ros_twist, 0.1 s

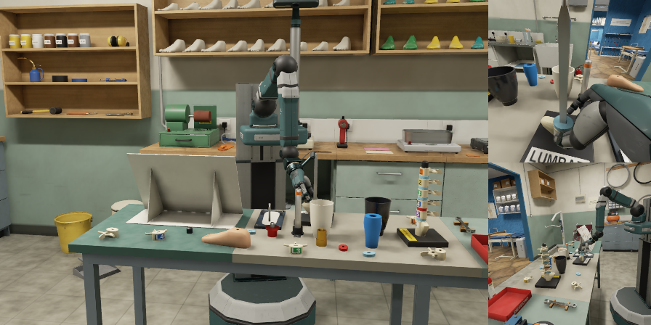R 581 115 85, 31 53 -79, 86 -50 0, 28, tips 14 17 124, 15 76 126, 6 43 74. Base. Camera 2258 -322 546, -98 10 -18, 10 99 0

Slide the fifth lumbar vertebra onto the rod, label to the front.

twist: {linear: {x: 0.000, y: 0.000, z: 0.040}, angular: {x: 0.00, y: 0.00, z: 0.00}}
gripper: {position: 0.027}
thumb: {thumb_x: 0.000, thumb_y: 0.000, thumb_z: 0.000}
index: {index_x: 0.000, index_y: 0.000, index_z: 0.000}
middle: {middle_x: 0.000, middle_y: 0.000, middle_z: 0.000}
cmd_vel: {linear: {x: 0.000, y: 0.000}, angular: {z: 0.00}}
